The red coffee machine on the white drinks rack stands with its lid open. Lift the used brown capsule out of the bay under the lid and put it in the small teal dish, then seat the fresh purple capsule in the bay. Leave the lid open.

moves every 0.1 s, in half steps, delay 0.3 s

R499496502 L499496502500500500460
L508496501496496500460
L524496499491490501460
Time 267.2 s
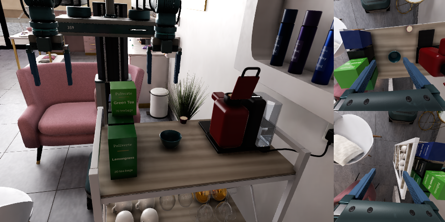C526 R416564416500600500598500521080e412501440 L501564434500600500598500521080e495501459

L542494497484484502460
L554492493480478503460
L562490494477474504460
L563488492477474504467
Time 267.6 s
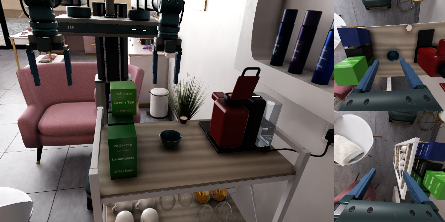C526 R416564415500600500598500521080e412501440 L504563433500600496597501526054e497501460

L563486492476474501500
L563484492476474501500
L562482494477474504500
L563480492477474504500
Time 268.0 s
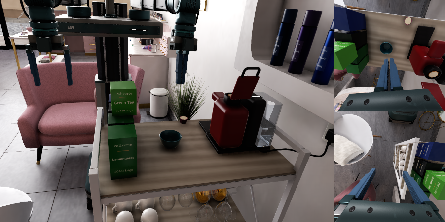C526 R416564415500600500598500521080e412501440 L516562431499598481591509540004e508501467

L563478492476474501500
L562476494476474501500
L564474495475474503500
L565472493475474503500
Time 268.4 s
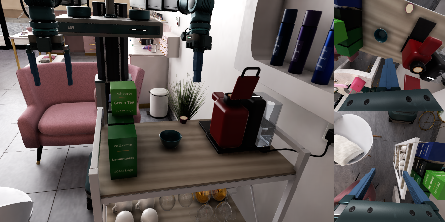C526 R417564415500600500598500521080e412501440 L531559429503593463580520556000e518501474

L564472495478476502500
L564470495478476502500
L560470495478476502500
L549472496481480503500
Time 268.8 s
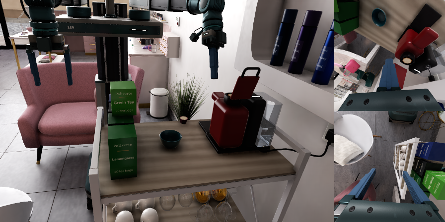C526 R417564416500600500598500521080e412501440 L543555427508586450569531565000e526501481

L536478497487484501500
L526482499489488500500
L514486501494494500500
hold
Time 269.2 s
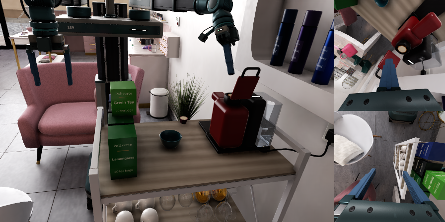C526 R417564416500600500598500521080e412501440 L557550426516578439556544570000e533501485

hold
L499496502
hold
R499498502
R499508502e501512498 L499506504e501512498
R499524502e501528498 L499524504e501528498
R499542502e500540500 L499540502e500540496
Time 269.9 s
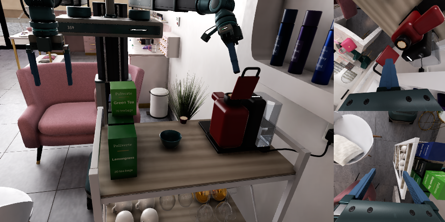C526 R417564415500600500598500521080e412501440 L560548425518576437553546571000e535501486

R499548502e500546500 L498548499e500546494
R499548504e500546500 L497548501e500546494
R499542504e500544500 L499538504e500544500
R499526502e501532498 L499524504e499532502
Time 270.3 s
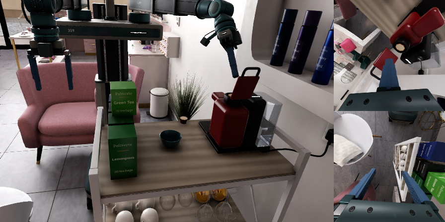C526 R417569415500600500598500521080e412506440 L560553425518576437553546571000e535506486

hold
hold
hold
hold
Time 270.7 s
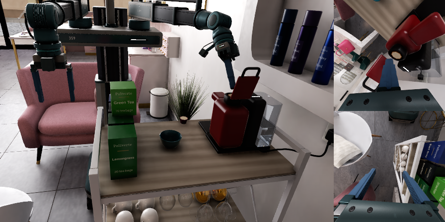C526 R417578416500600500598500521080e412515440 L560562425518576437553546571000e535515487

hold
L498498495502498501500
L498500489502496501500
L498502484504496501500
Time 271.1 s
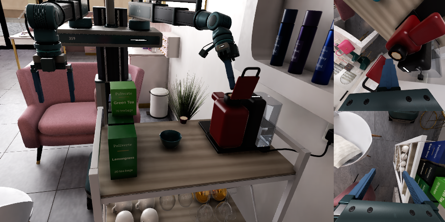C526 R417578416500600500598500521080e412515440 L560562425518576437553546571000e535515486

L498502484504496501500
L496502488504498501500
L497500492
hold
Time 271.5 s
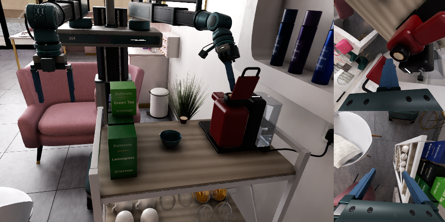C526 R417578415500600500598500521080e412515440 L560563422519577439551545573000e535515483

hold
hold
L500508500508498501500
L501518498516496504500
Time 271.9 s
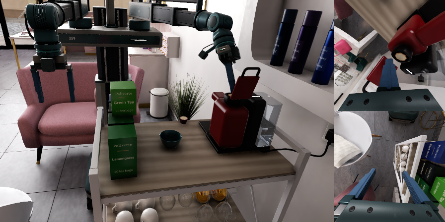C526 R417578415500600500598500521080e412515440 L559564421519578441550544574000e535515480

L501516498515498506500
L501508503509500504500
R499496504 L503502510506500502500
L505502510
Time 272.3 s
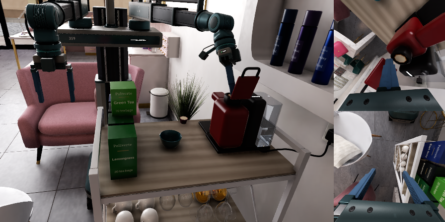C526 R417578416500600500598500521080e412515440 L559566420519582445549541577000e535515477

L505500508504500501500
L505500508
L503500508
hold
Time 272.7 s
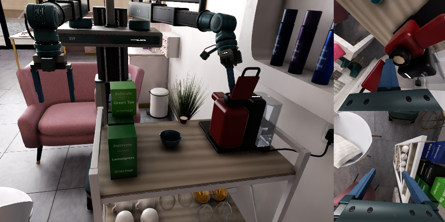C526 R417577416500600500598500521080e412515440 L560568421517585449548538579000e537515475

hold
L502496507499500497500
L501492509497500497500
R499496502 L501490509494500498500
L501488509494500498500
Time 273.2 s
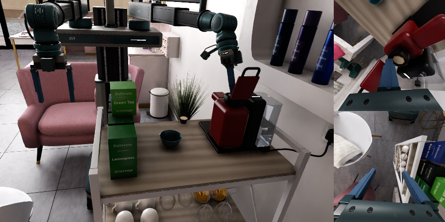C526 R416577416500600500598500521080e412515440 L560568422516585450548537580000e537515475

L500486511494500498500
L500488511494500498500
L503488510495500496500
L503488510495498496500
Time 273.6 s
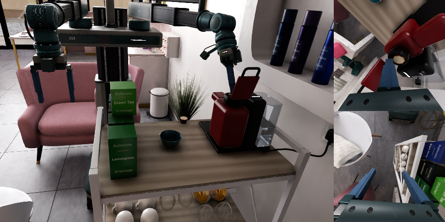C526 R416578415500600500598500521080e412515440 L560567422518583447548540578000e536515477

L503488510494498498500
L503490508496500499500
L503492508497500497500
L503492508497500497500
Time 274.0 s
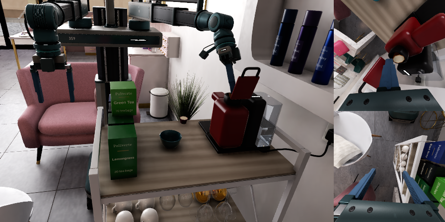C526 R416578416500600500598500521080e412515440 L560565423519580443549543576000e536515480

L503492508
L503492508498500499500
L503494508498500499500
L503494508
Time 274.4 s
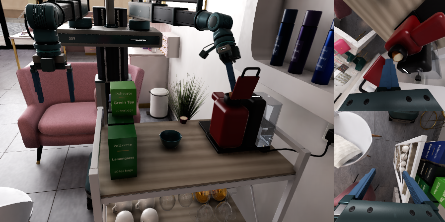C526 R416578416500600500598500521080e412515440 L561564424520578441549544575000e535515482

L503496508
L505498508
L503498508
L502496507
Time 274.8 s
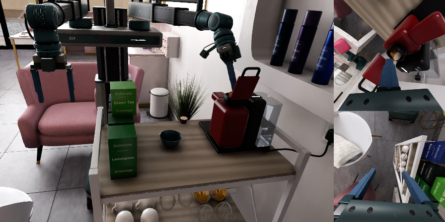C526 R417578416500600500598500521080e412515440 L562564425520578440550545574000e536515484

L497490507496500499500
L497484507491500494530
L498490506501498487500
L499500504512496481500
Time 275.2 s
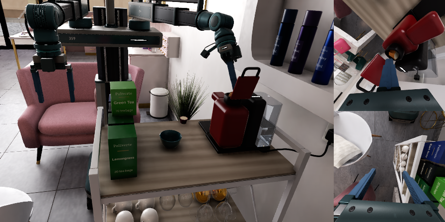C526 R417578416500600500598500521080e412515440 L562564426520578440550545575000e536515485

L500504500518494477500
L502502501520494478500
L501500503520494478500
L501496503520494478500
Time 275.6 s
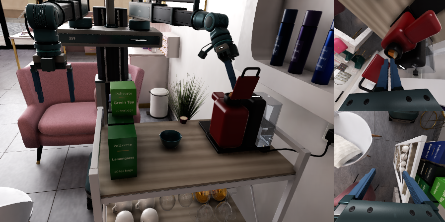C526 R417577416500600500598500521080e412515440 L562563427527577442552539576005e532515485

L501492503520494478500
L499490502520494478500
L499488502516494481500
L499490502512496485500
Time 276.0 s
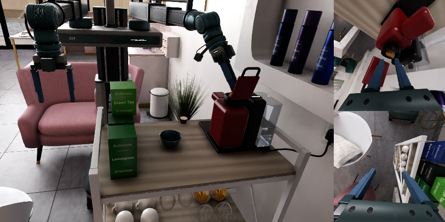C526 R417578416500600500598500521080e412515440 L563564427544578456554517583030e525515478

L500492504507498492500
hold
hold
hold
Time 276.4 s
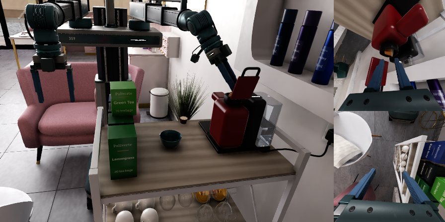C526 R416578416500600500598500521080e412515440 L563563427555576465552502585030e518515472

hold
hold
hold
L499494504
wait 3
L500506500504500506500
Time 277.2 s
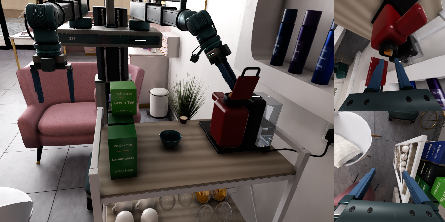C526 R416578416500600500598500521080e412515440 L563562427556576466552500585030e518515472

L503516499508500512500
L503518499508500514500
L499514502506500511500
L499510504507500509500
L499508504505500508500
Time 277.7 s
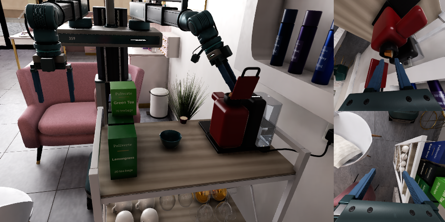C526 R416578416500600500598500521080e412515440 L563564427553579468552500585030e520515470

hold
L499498504
L499498502500500500497
hold
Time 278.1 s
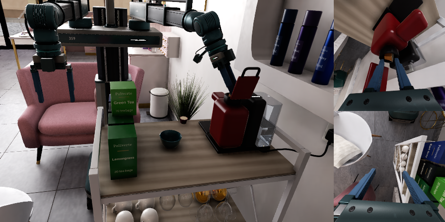C526 R416578416500600500598500521080e412515440 L563568427547584472552500585030e523515467

hold
hold
L499496502500500500497
hold
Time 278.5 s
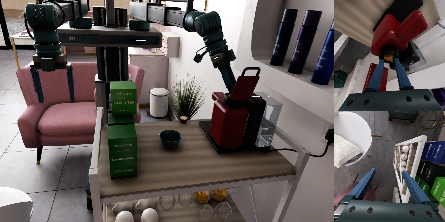C526 R416578416500600500598500521080e412515440 L563568427546584472552500585030e524515467

L499496504500500500497
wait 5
R499490502 L499490504
R499478502e501482498 L499478504e501482498
R499462502e501466498 L499462504e501466498
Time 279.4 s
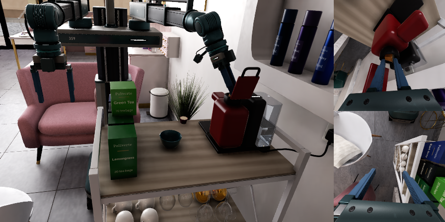C526 R417578416500600500598500521080e412515440 L563568426546584472552500585023e524515467

R499454504e501458498 L499452504e501458498
R499456504e501462498 L499456502500500500497e501462498
R499472502e501476498 L499470502e501476496
hold
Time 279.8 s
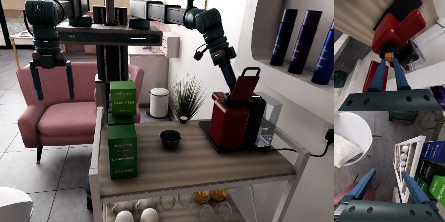C526 R417574415500600500598500521080e412511440 L563564427546585472552500585023e524511467

hold
hold
hold
hold
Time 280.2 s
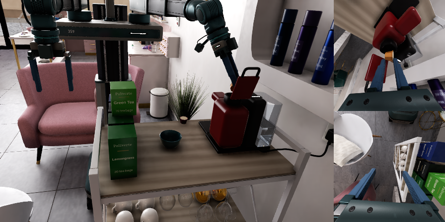C526 R417568416500600500598500521080e412505440 L563559427546584472552500585022e524505468

hold
L477494498500510500500
L453494494499520497500
L433492491499528497500
L420492490496534499500
L413492487496538499500
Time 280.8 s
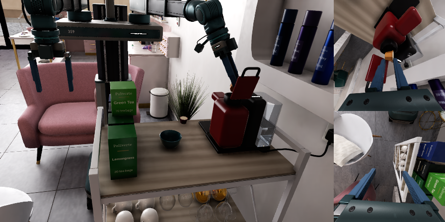C526 R417569416500600500598500521080e412506440 L562559426545584471554500584022e523506468

L412492489496538499500
L411492487496538499500
L412492489496538499500
L410492488497538497500
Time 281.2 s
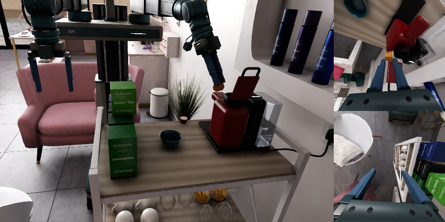C526 R417569416500600500598500521080e412506440 L546558424538583460572500569022e512506473

L412492489499536497500
L424492492498532499500
L438494493498526499500
L457494496498520499500
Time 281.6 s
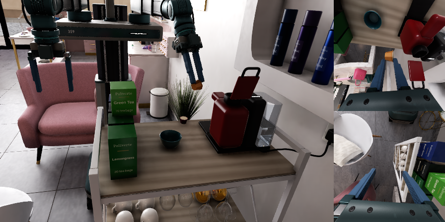C526 R417569416500600500598500521080e412506440 L527557421527582449589500546022e502506477

L468494498498514499500
R499496502 L482496502
L493496502499502502500
hold
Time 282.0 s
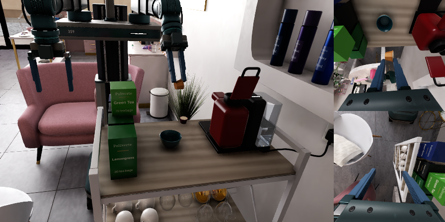C526 R417569416500600500598500521080e412506440 L513557419517581444596499528022e496506479

hold
hold
hold
R499498502 L501498503
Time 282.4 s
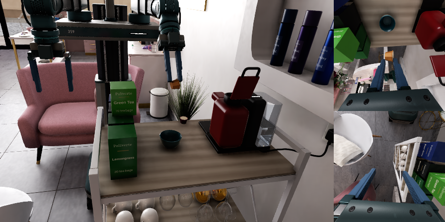C526 R417569415500600500598500521080e412506440 L511557419515581443597500525022e495506479

R499506502e501512498 L501508503e501512498
R499520502e500524500 L499520502e499524497
R499532502e500536500 L499532502e499536497
R499542502e500542500 L499542502e500542496
R499552504e500546500 L499552502e502546490
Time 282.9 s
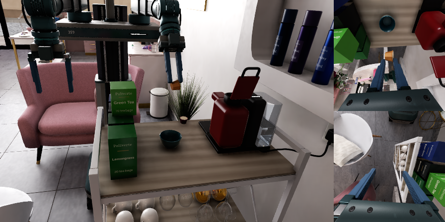C526 R416569415500600500598500521080e412506440 L511558419515581443597500525022e495506479

R499556504e500546500 L499556502e502546490
R499554502e501544498 L499550502e500544494
R499554502e501544498 L499550504e499544497
R501552503e501544498 L499548504e499544497
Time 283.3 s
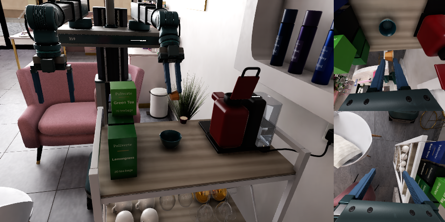C526 R416579416500600500598500521080e412515440 L511568419514582444597500525022e495515479

R501554503e501544498 L499550502e500544496
R499554502e501544498 L499548502e499544497
R499554502e501544498 L499548502e499544497
R499554502e501544498 L499548504e501544498
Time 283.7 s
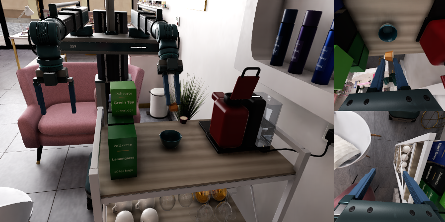C526 R416588416500600500598500521080e412525440 L511577419514582445597500525022e495525478

R499554502e501544498 L499550502496500499500e501544496
R499554502e501544498 L499548502e501544496
R499554502e501544498 L499548502e501544498
R499548502e501546498 L499544502e499546502
